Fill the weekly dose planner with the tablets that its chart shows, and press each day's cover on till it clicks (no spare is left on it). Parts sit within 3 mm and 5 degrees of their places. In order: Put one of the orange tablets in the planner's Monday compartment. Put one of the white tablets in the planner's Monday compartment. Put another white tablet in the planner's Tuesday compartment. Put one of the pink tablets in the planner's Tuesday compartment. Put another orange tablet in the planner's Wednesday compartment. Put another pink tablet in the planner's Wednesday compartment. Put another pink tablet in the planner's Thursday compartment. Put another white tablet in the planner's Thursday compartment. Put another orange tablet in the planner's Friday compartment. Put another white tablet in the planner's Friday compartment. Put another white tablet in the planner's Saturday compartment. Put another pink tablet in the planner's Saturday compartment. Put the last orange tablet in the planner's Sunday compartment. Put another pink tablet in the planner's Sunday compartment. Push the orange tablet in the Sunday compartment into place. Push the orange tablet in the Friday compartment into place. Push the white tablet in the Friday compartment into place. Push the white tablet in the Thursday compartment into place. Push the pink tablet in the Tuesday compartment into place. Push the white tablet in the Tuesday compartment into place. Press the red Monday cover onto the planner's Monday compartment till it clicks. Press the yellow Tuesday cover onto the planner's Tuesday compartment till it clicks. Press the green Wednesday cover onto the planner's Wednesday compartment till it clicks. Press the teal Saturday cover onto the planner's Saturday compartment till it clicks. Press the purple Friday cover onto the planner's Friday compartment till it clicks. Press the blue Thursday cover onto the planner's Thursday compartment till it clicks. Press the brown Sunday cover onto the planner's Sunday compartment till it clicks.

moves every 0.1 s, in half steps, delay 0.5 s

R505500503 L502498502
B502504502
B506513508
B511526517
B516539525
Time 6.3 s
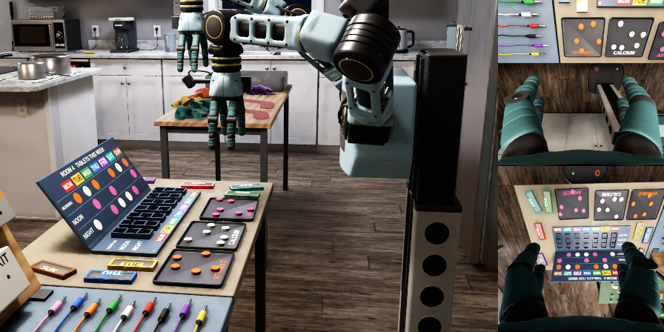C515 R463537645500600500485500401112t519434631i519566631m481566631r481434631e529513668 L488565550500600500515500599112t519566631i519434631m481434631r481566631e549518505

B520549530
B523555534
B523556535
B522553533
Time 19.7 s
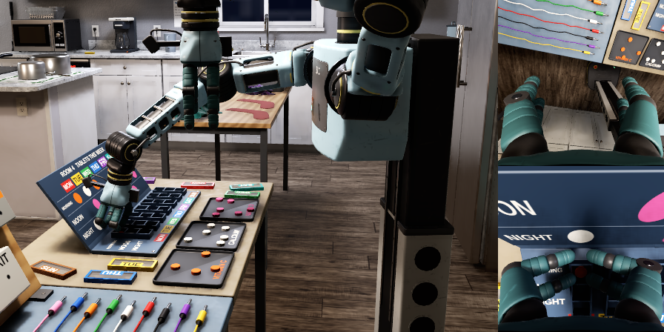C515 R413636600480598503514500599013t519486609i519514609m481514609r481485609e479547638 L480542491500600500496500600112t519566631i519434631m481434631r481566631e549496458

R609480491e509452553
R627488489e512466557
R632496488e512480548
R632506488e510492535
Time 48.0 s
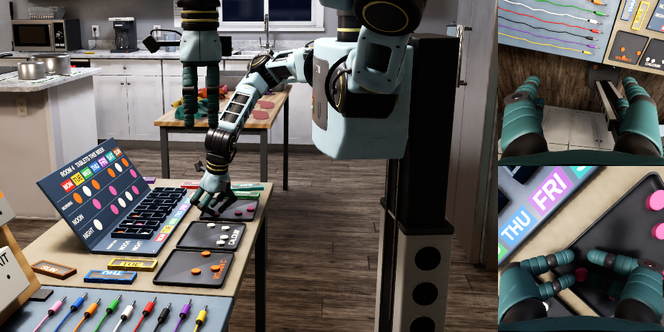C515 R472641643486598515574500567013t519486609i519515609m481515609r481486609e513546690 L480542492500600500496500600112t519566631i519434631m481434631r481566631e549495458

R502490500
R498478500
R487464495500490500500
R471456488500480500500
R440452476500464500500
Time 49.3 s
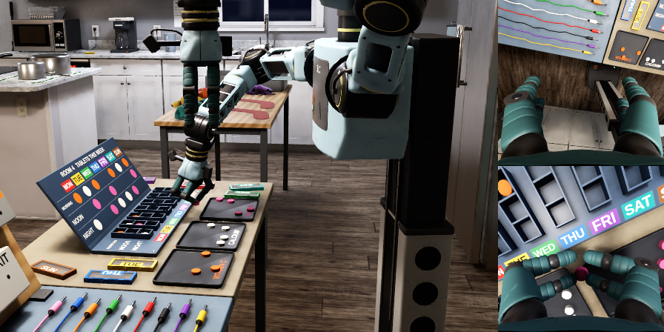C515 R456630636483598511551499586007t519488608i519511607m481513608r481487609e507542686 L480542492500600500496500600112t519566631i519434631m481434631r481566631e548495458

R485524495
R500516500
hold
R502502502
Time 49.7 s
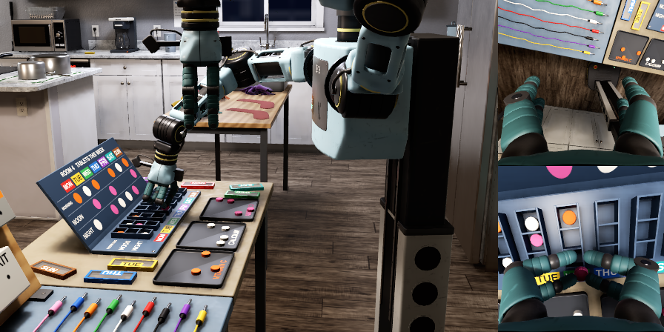C515 R436631628481598505521499598007t519488608i519511607m481513608r481487609e495542676 L480542491500600500496500600112t519566631i519434631m481434631r481566631e549495458

hold
hold
hold
R502500500t500501499i500499499m500496497r500504497
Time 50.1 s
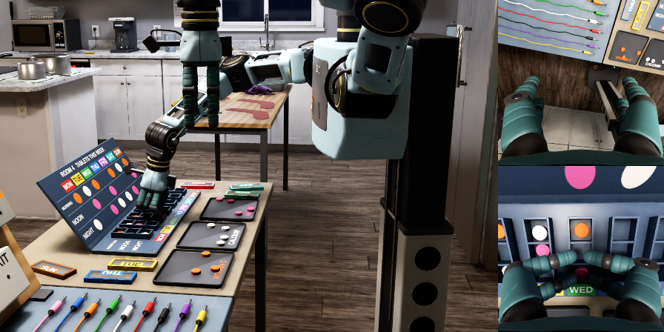C515 R432635626480598503515500599007t519488608i519511607m481513608r481487609e492545671 L480542491500600500496500600112t519566631i519434631m481434631r481566631e549495458

R504502499i500498499m500495497r500505497
Ri500499500m500496498r500504498
Rt500498501i500502501m500499499r500501499
Rt500497502i500505503m500501501r500499501
R502496502t500496502i500506503m500503501r500497501
R502488502t500497501
R505478503t500495500i500506500m500505500r500495500
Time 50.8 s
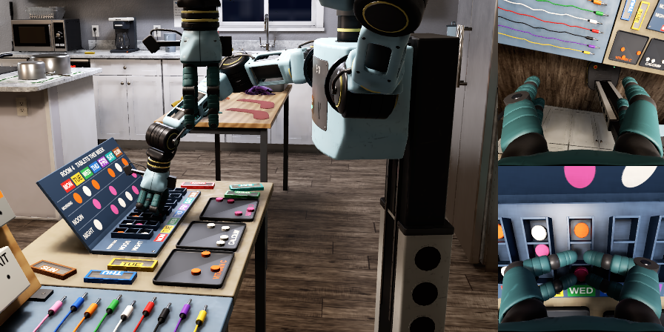C515 R432636626480598503515500599005t519489607i519510606m481513608r481487608e492545671 L480542491500600500496500600112t519566631i519434631m481434631r481566631e549495458

R522472506t500496500i500504500
R544474513i500503500
R579478524
R603480533
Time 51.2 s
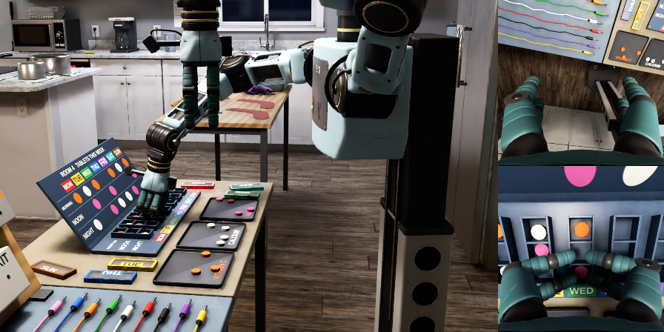C515 R433636626480598503515500599011t519486609i519513608m481514609r481486609e492545671 L480542491500600500496500600112t519566631i519434631m481434631r481566631e549495458

R623486537e572486568
R627492538e580486567
R629500538
R629504538
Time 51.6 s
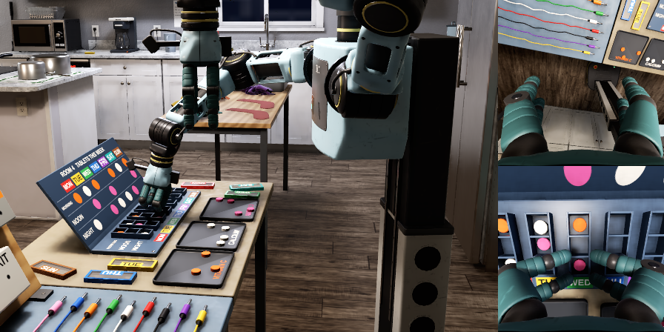C515 R436632627479598503515500599021t519481609i519518609m481519609r481481609e495543675 L480542491500600500496500600112t519566631i519434631m481434631r481566631e549495458

R629514538
R625520537
R605526531
R578526522
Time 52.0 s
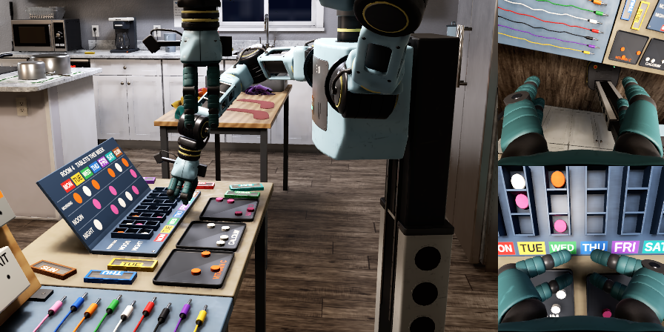C515 R452629632479598503515500599022t519481609i519519609m481519609r481481609e507541686 L480542492500600500496500600112t519566631i519434631m481434631r481566631e549495458

R544520513
hold
hold
hold
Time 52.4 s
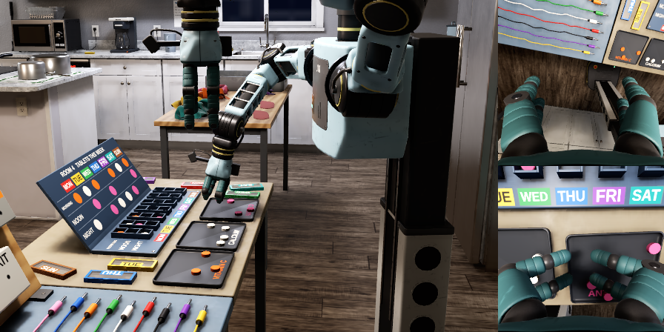C515 R474630639479598503515500599022t519481609i519519609m481519609r481481609e524542695 L480542492500600500496500600112t519566631i519434631m481434631r481566631e548495458

hold
hold
hold
hold
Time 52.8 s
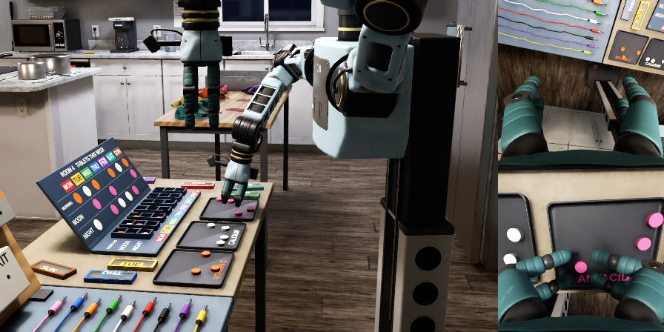C515 R486634642479598503515500599022t519481609i519519609m481519609r481481609e531542697 L480542492500600500496500600112t519566631i519434631m481434631r481566631e548495458

hold
hold
R500512498
R500524498
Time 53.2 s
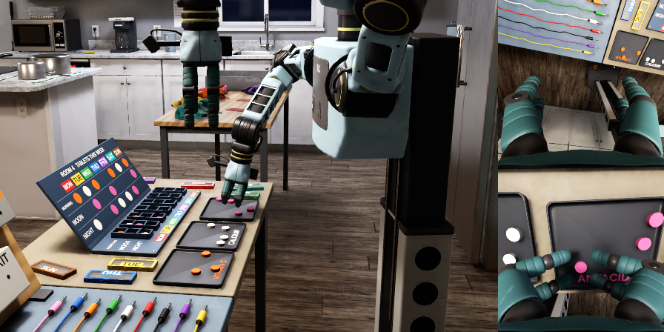C515 R486635642480598503515500599022t519481609i519519609m481519609r481481609e531542697 L480542492500600500496500600112t519566631i519434631m481434631r481566631e548495458

R500530498
R502526500t500505500i500495500m500495500r500505500
R502520500
R502512500t500505500i500495500m500495500r500505500
R502506500t500501500i500499500m500499500r500501500e500506500
Rt500502499i500497498m500497498r500503498e504506501
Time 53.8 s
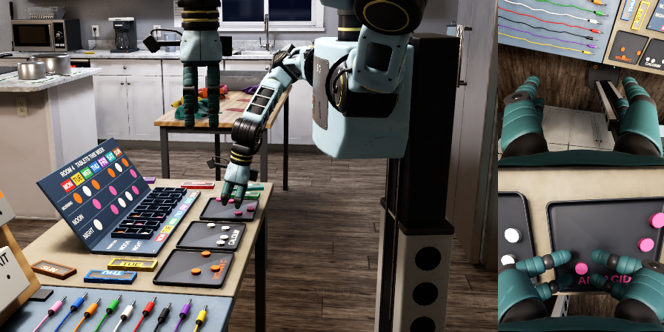C515 R486636642480598503515500599022t519481609i519519609m481519609r481481609e530543697 L480542492500600500496500600112t519566631i519434631m481434631r481566631e548495458

Rt500502499i500496498m500496498r500504498
Ri500496498r500504498
Rt500502499
hold
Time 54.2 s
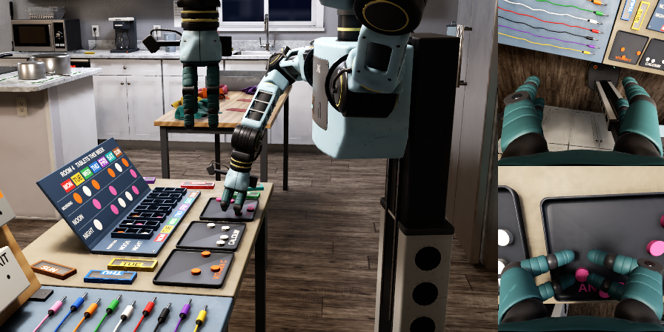C515 R486640642480598503515500599013t519486609i519515609m481515609r481485609e527544696 L480542492500600500496500600112t519566631i519434631m481434631r481566631e548495458

R502490502
R500480500
R488468501
R469462499
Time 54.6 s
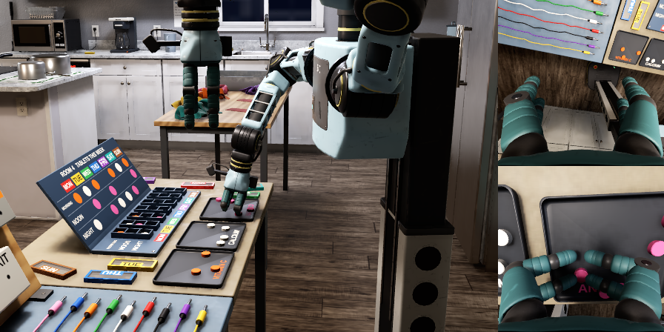C515 R486641642480598503515500599007t519488608i519511607m481513608r481487608e528545696 L480542492500600500496500600112t519566631i519434631m481434631r481566631e548495458

R438458499
R412458499
R393466498
R387474498
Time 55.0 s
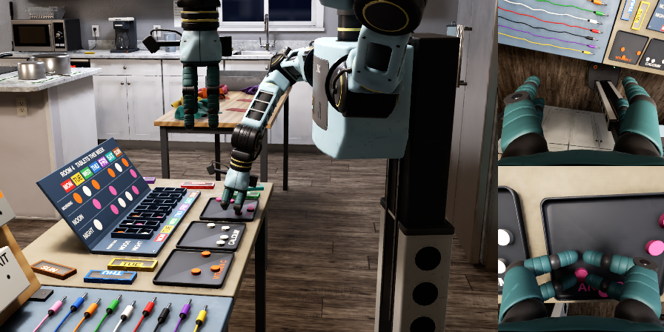C515 R486639642480598503515500599005t519489607i519510607m481513608r481487608e529544697 L480542492500600500496500600112t519566631i519434631m481434631r481566631e548495458

R385484498
R385488498
R383494499
R383500499
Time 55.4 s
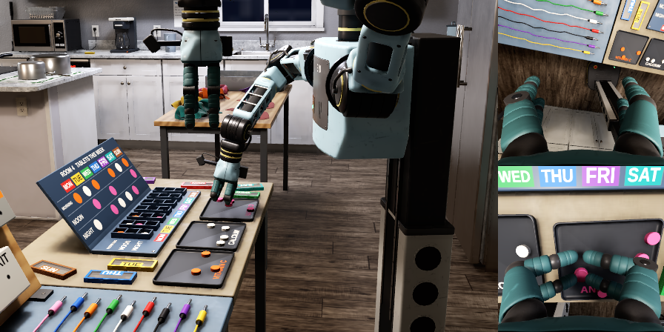C515 R477633642480598503515500599005t519489607i519510607m481513608r481487608e526543696 L480542492500600500496500600112t519566631i519434631m481434631r481566631e548495458

R383510499e427508444
R387516498
R405520498
R433522500
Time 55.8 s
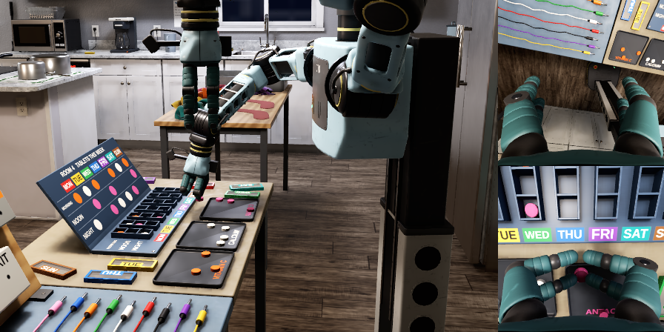C515 R457629642480598503515500599005t519489607i519510607m481513608r481487608e515543691 L480542492500600500496500600112t519566631i519434631m481434631r481566631e548495458

R464522502
R486522503
hold
hold
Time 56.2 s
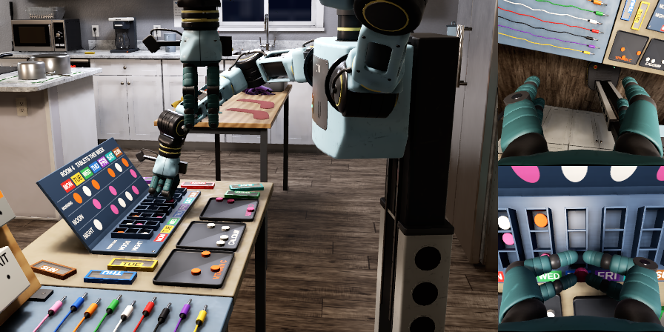C515 R436630642481598503515500599005t519489607i519510607m481513608r481487608e502544682 L480542492500600500496500600112t519566631i519434631m481434631r481566631e549495458

R502502500
hold
hold
hold
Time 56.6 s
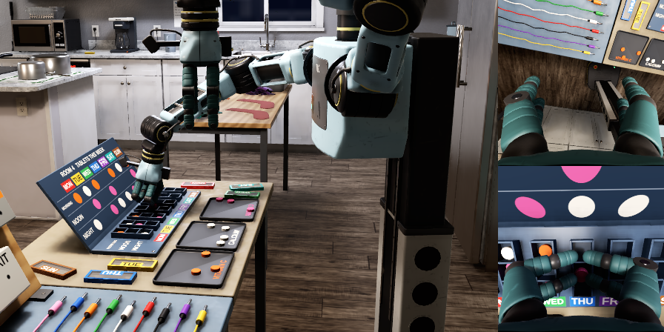C515 R427634642480598503515500599005t519489607i519510607m481513608r481487608e497547676 L480542491500600500496500600112t519566631i519434631m481434631r481566631e549495458

R502500502m500496498r500504498
R503500503i500499500
Rt500499500i500501500m500497498r500503498
Rt500498501i500503501m500499499r500500499
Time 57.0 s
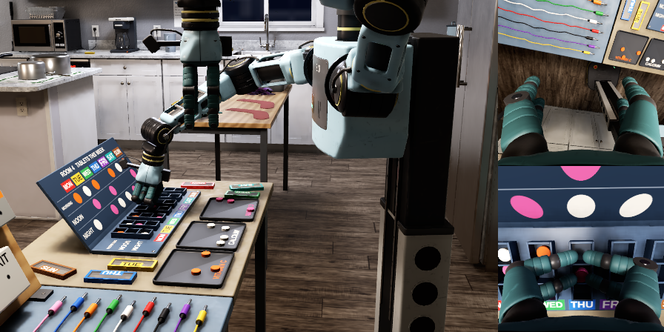C515 R426635642480598503515500599005t519489607i519510607m481513608r481487608e497548676 L480542492500600500496500600112t519566631i519434631m481434631r481566631e549495458

Rt500496501i500505502m500501500r500499500
Rt500496502i500505502m500503501r500497501
R502488500t500497501m500503501r500497501
R504478499t500495501i500505501m500505501r500495501
R517472494500508500500t500496500m500504500r500496500
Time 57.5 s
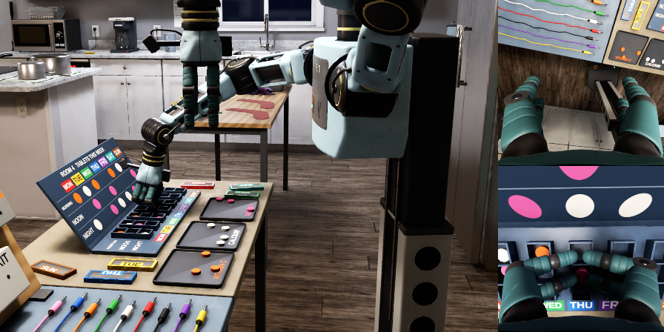C515 R427636642480598503515500599005t519489607i519510607m481513609r481487609e497548676 L480542492500600500496500600112t519566631i519434631m481434631r481566631e549495458

R536474486500520500500
R564476472500536500500
R586480461500548500500i500501500
R601486456500556500500
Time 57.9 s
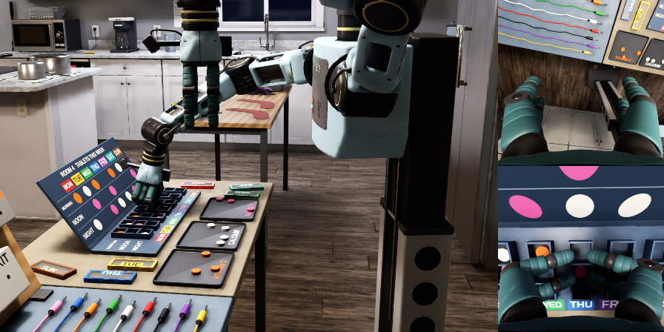C515 R427635642480598503515500599015t519484609i519515609m481516609r481484609e497548676 L480542492500600500496500600112t519566631i519434631m481434631r481566631e549495458

R606492453500558500500e508496509
R606498453500558498500
R606504453500558498500
R607514454500558498500
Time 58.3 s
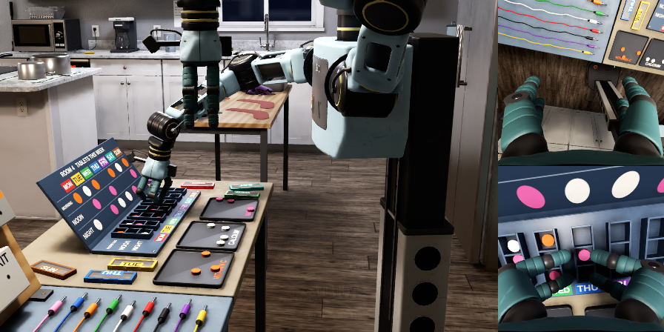C515 R433630639480598506528500596022t519481609i519519609m481519609r481481609e499545679 L480542492500600500496500600112t519566631i519434631m481434631r481566631e549495458

R603520455500556498500
R586526463500548498500
R564526472500536498500
R535520484502522498500
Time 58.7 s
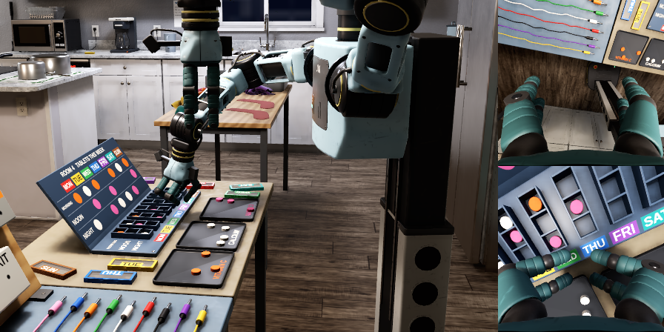C515 R451629631483598512559501581022t519481609i519519609m481519609r481481609e501545681 L480542491500600500496500600112t519566631i519434631m481434631r481566631e549495458

hold
hold
hold
hold
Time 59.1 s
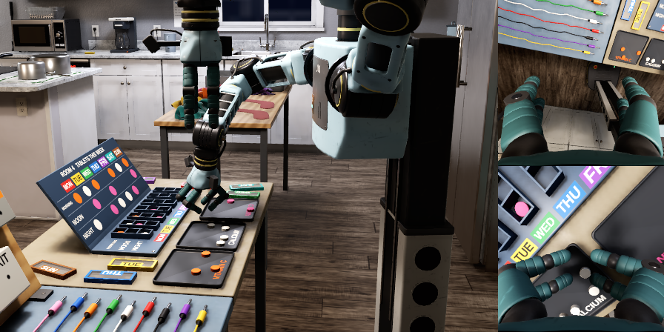C515 R468633623487598517581501558022t519481609i519519609m481519609r481481609e501548680 L480542491500600500496500600112t519566631i519434631m481434631r481566631e549495458

R502512502
R502524502
R502530502
R502528502t500505500i500495500m500495500r500505500
R502520502
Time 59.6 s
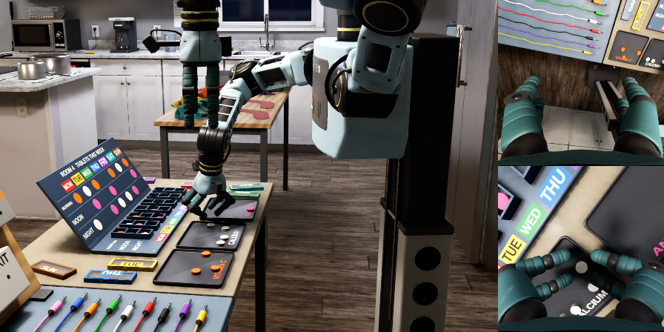C515 R471635622490598518585499552022t519481609i519519609m481519609r481481609e500551678 L480542491500600500496500600112t519566631i519434631m481434631r481566631e549495458

R504514501t500505500i500495500m500495500r500505500
Rt500501500i500499500m500499500r500501500
Rt500502499i500497498m500497498r500503498
Rt500502498i500496497m500496497r500504497
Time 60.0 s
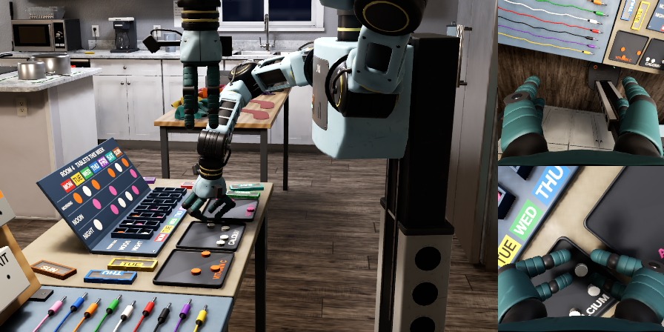C515 R471638622490598518585499552022t519481609i519519609m481519609r481481609e499552678 L480542491500600500496500600112t519566631i519434631m481434631r481566631e549495458

R500500500m500496498r500504498
Rt500502499i500497499
R500498500t500501500
R500490502
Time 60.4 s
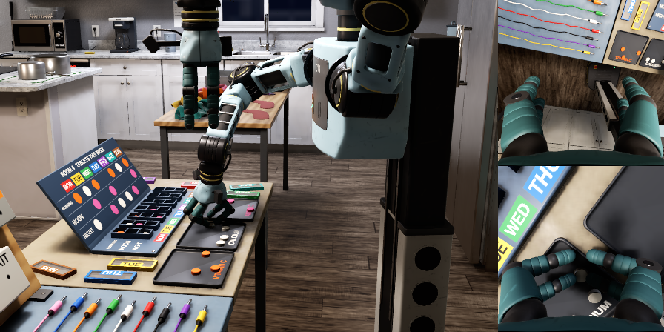C515 R471641622490598518585499553012t519486609i519514609m481514609r481486609e499553677 L480542491500600500496500600112t519566631i519434631m481434631r481566631e549495458

R500478502500498502500
R489466506500488502500e503476512
R474456514498474500500e505468515
R445454528500456500500
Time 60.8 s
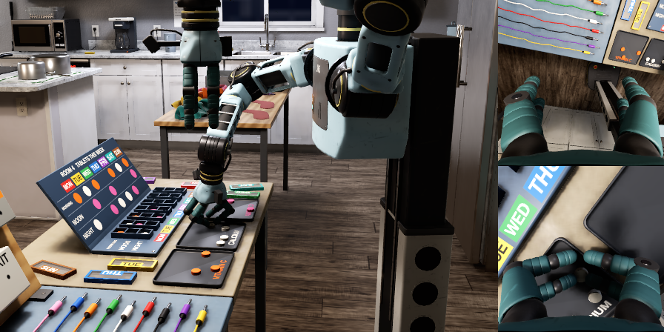C515 R471641622490598518585499553006t519488607i519511607m481513608r481487608e499553677 L480542491500600500496500600112t519566631i519434631m481434631r481566631e549495458

R419454542500442500500
R401464554500434500500
R392478558500430500500
R390496560500428500500
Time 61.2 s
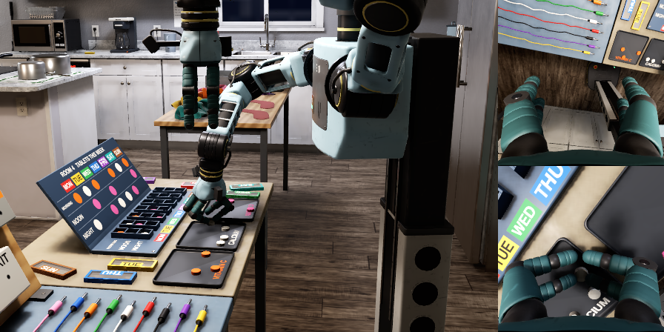C515 R471639622489598518585500553005t519489607i519510607m481513608r481487608e500552678 L480542491500600500496500600112t519566631i519434631m481434631r481566631e549495458

R394508558500428502500
R412520548500438502500
R434526535500452502500
R463528520500472502500
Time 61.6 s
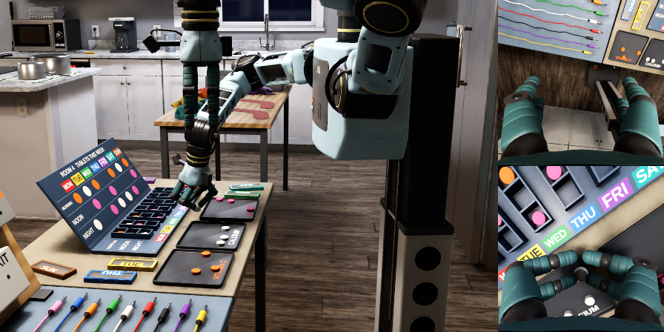C515 R460631627485598514567500574005t519489607i519510607m481513608r481487608e502546682 L480542491500600500496500600112t519566631i519434631m481434631r481566631e549495458

R486524509500486502500
hold
hold
R504502499
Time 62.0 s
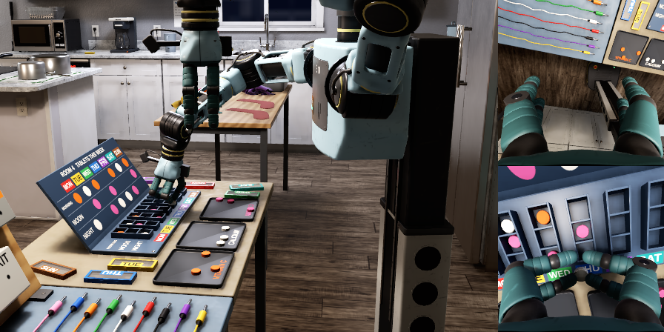C515 R439631638481598506527500596005t519489607i519510607m481513608r481487608e502545682 L480542492500600500496500600112t519566631i519434631m481434631r481566631e549496458

hold
hold
hold
R502500500t500501500m500496498r500504498
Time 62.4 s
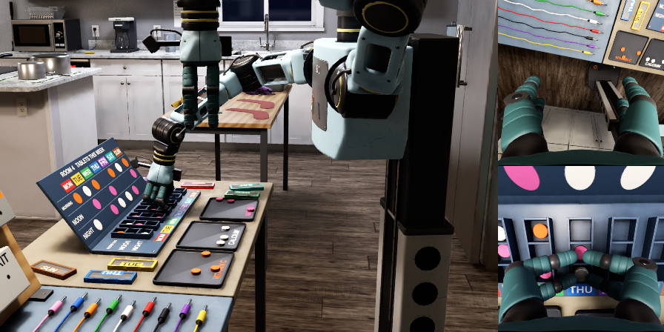C515 R434635641480598503514499599005t519489607i519510607m481513608r481487608e500546680 L480542492500600500496500600112t519566631i519434631m481434631r481566631e549496458

R502502500i500499499m500495497
Rt500499500i500501500m500497498r500503498
Rt500497501i500503501m500499499r500501499
Rt500496502i500505503m500501501r500499501
R502496502t500496502i500506503m500503501r500497501
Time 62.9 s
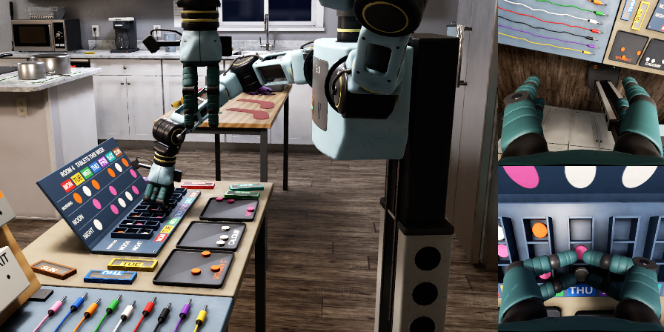C515 R435635641480598503514499599005t519489607i519510607m481513608r481487608e500546680 L480542492500600500496500600112t519566631i519434631m481434631r481566631e549496458

R502488502t500497501i500504502
R503478497t500495500i500506500m500505500r500495500e498488500
R509474477i500504500e493486495
R517476453
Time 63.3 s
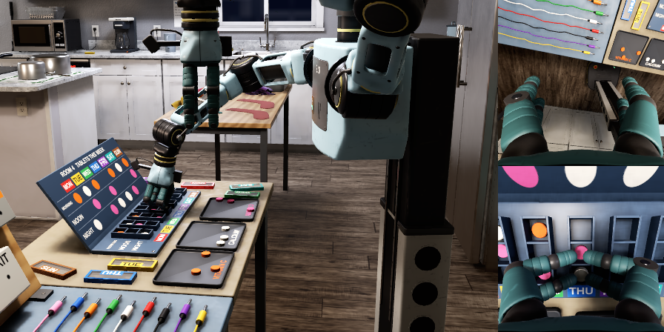C515 R435636641480598503514499599007t519487608i519511607m481513608r481487608e500547680 L480542492500600500496500600112t519566631i519434631m481434631r481566631e549496458

R527480418
R536482392
R544486374
R546488369
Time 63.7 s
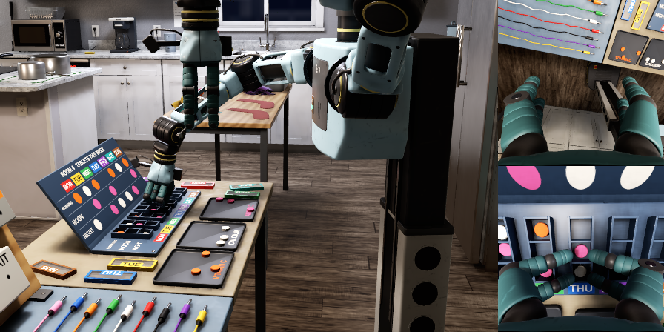C515 R435634641480598503514500599017t519483609i519516609m481516609r481484609e500546680 L480542492500600500496500600112t519566631i519434631m481434631r481566631e549495458

R547492369e453506434
R547494369e453510426
R547498369e453510414
R546500369
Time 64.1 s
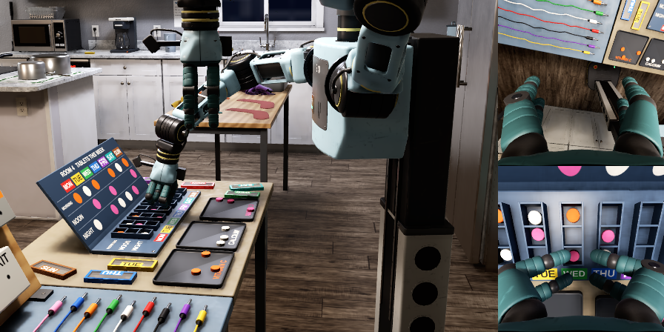C515 R439630626479598504514499599022t519481609i519519609m481519609r481481609e497545677 L480542492500600500496500600112t519566631i519434631m481434631r481566631e549495458

R546502369
R546502369
R546504369498500500500
R547508369
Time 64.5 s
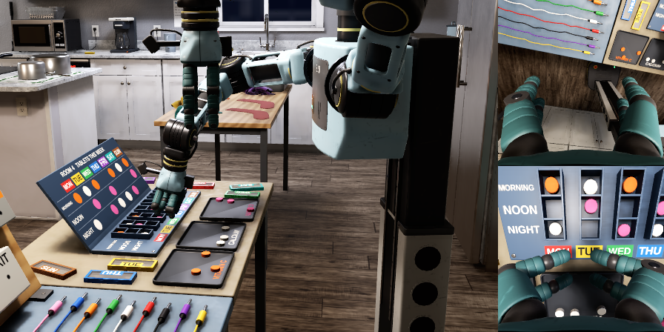C515 R447629603480598504514499599022t519481609i519519609m481519609r481481609e489546667 L480542491500600500496500600112t519566631i519434631m481434631r481566631e549495458

R547514369
R545518376
R539520395
R530520422
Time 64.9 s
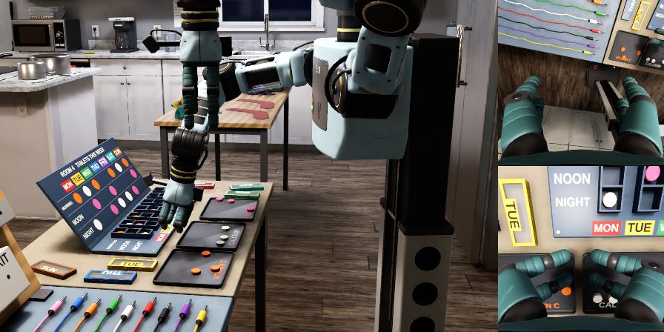C515 R454630580480598504514499599022t519481609i519519609m481519609r481481609e482549650 L480542491500600500496500600112t519566631i519434631m481434631r481566631e549495458

R517514455
hold
hold
hold
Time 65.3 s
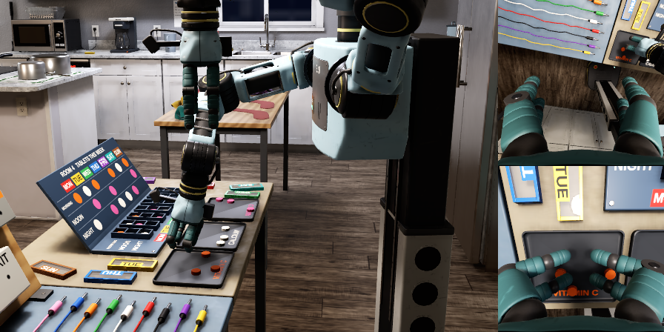C515 R462632557480598504514499599022t519481609i519519609m481519609r481481609e481554629 L480542491500600500496500600112t519566631i519434631m481434631r481566631e549495458

hold
hold
hold
hold
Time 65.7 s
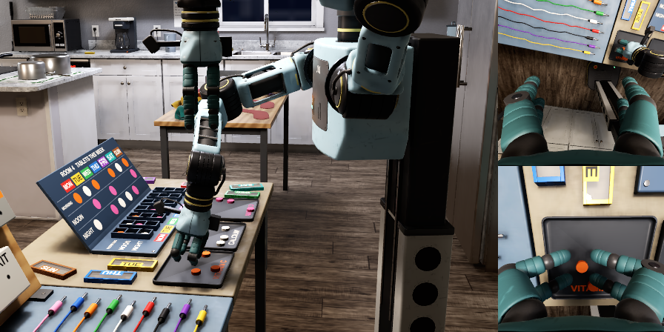C515 R465635549480598504514499599022t519481609i519519609m481519609r481481609e482557619 L480542491500600500496500600112t519566631i519434631m481434631r481566631e549495458

R501498504
hold
hold
hold
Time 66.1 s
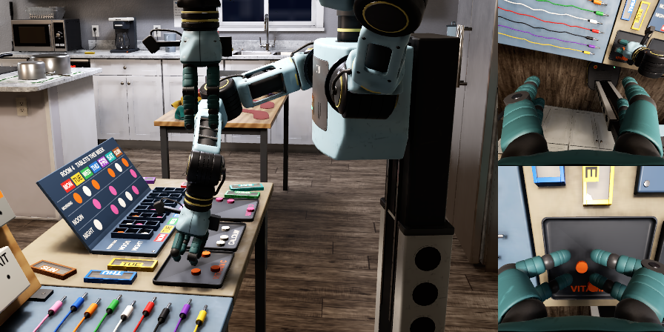C515 R464635549480598503514500599022t519481609i519519609m481519609r481481609e482557619 L480542491500600500496500600112t519566631i519434631m481434631r481566631e549495458

R502512502
R503524503
R503530503
R503528503t500505500i500495500m500495500r500505500
R502520502
R502512502t500505500i500495500m500495500r500505500
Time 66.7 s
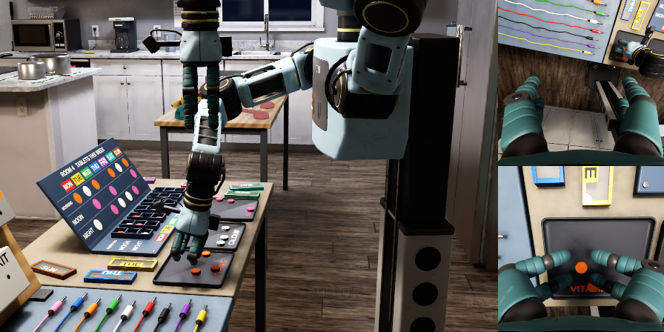C515 R464635549480598503514500599022t519481609i519519609m481519609r481481609e482557620 L480542491500600500496500600112t519566631i519434631m481434631r481566631e549495458

R502506502t500501500i500499500m500499500r500501500
Rt500502499i500497498m500497498r500503498
Rt500502498i500496497m500496497r500504497
Rm500496498r500504498
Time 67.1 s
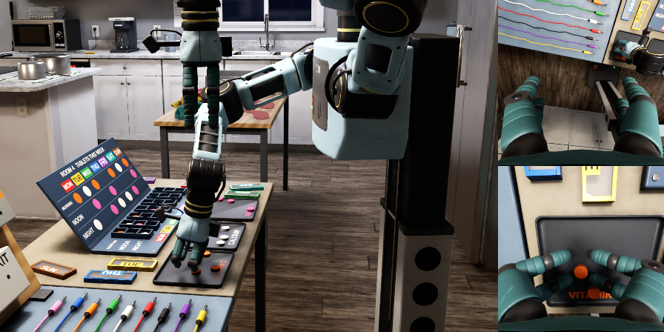C515 R465639549480598503514500599020t519482609i519518609m481518609r481482609e483559619 L480542491500600500496500600112t519566631i519434631m481434631r481566631e549495458

Rt500502499
R500498502t500501500i500499500
R500490502
R499480504
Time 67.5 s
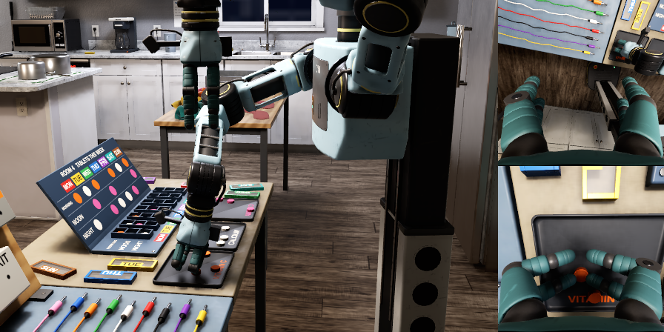C515 R465641549480598503514500599012t519486609i519514609m481514609r481486609e484560618 L480542491500600500496500600112t519566631i519434631m481434631r481566631e549495458

R494470520
R485466542
R473464573
R460466601
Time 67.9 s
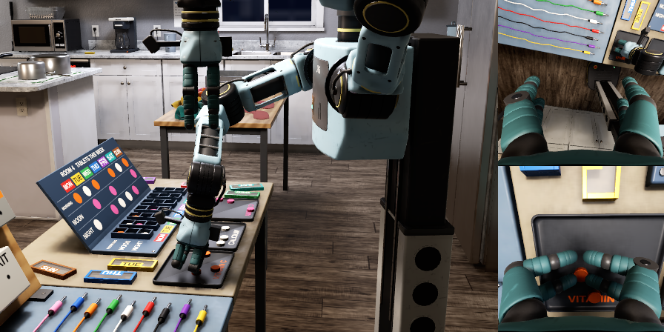C515 R465641549480598503514500599006t519488607i519510607m481513608r481487608e484560618 L480542491500600500496500600112t519566631i519434631m481434631r481566631e549495458

R454470618
R451476625
R452482627
R449486625
